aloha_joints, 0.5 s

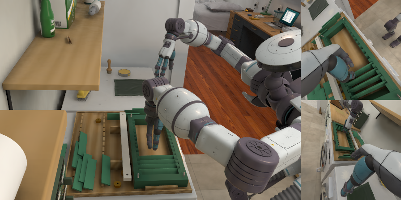R joints 116 88 -54 118 116 -78 -22, 562 -398 193, 0 0 -100, 58 82 0, 119, tips 21 -14 152, 34 130 154, 9 130 155. L joints 137 39 -91 105 101 -86 -24, 682 100 85, 4 50 -87, 0 87 50, 17, tips 21 -39 153, 30 -76 155, 6 -76 155. Torso joints 275. Base. Camera 873 1059 825, -14 -87 -48, -99 12 7
[2.397, 0.674, -1.595, 1.841, 1.759, -1.493, -0.424, 0.14, 0.021, -0.039, 0.153, 0.030, -0.076, 0.155, 0.006, -0.076, 0.155, 2.017, 1.538, -0.951, 2.057, 2.017, -1.353, -0.381, 1.00, 0.021, -0.014, 0.152, 0.034, 0.130, 0.154, 0.009, 0.130, 0.155, 0.275, 0.000, 0.000, 0.000]

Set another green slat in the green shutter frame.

[2.363, 0.550, -1.528, 1.669, 1.837, -1.374, -0.465, 0.14, 0.021, -0.040, 0.153, 0.030, -0.077, 0.155, 0.006, -0.077, 0.155, 2.020, 1.539, -0.948, 2.058, 2.020, -1.355, -0.378, 1.00, 0.021, -0.014, 0.152, 0.034, 0.130, 0.154, 0.009, 0.130, 0.155, 0.274, 0.000, 0.000, 0.000]
